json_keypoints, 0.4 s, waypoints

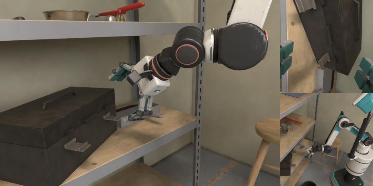R 290 706 730, 45 67 -59, 54 32 78, 120. Camera -314 624 908, 97 5 -26, 4 -100 -3
{"arm": {"points": [236.4, 625.1, 801.2, 252.2, 683.1, 676.0, 328.0, 728.2, 784.6]}}

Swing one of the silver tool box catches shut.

{"arm": {"points": [188.7, 672.7, 761.1, 207.2, 733.5, 637.6, 238.1, 802.3, 755.3]}}
